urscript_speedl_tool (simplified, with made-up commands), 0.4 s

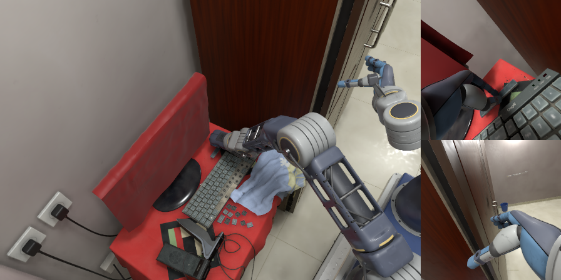R 282 684 560, -58 48 66, 75 0 66, 81, tips 13 -10 103, 18 89 104, 3 90 105, -11 90 102. L -67 1142 640, -10 99 13, 82 16 -55, 0, tips 13 -31 104, 14 -45 105, 5 -37 56, -8 -34 50. Camera 1168, -8 86 50, 100 9 0

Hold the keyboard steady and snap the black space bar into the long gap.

right: speedl(in_tool([0.000, 0.000, 0.000, 0.00, 0.00, 0.00]), a=5)
right: rq_move(0)
right: set_thumb([0.000, 0.000, 0.000])
right: set_index([0.000, 0.000, 0.000])
right: set_middle([0.000, 0.000, 0.000])
right: set_ring([0.000, 0.000, 0.000])
left: speedl(in_tool([-0.051, 0.075, -0.096, 0.51, 0.05, -0.02]), a=5)
left: rq_move(255)
left: set_thumb([0.000, -0.003, 0.000])
left: set_index([0.000, 0.000, 0.000])
left: set_middle([0.000, 0.000, -0.005])
left: set_ring([0.000, -0.003, -0.005])
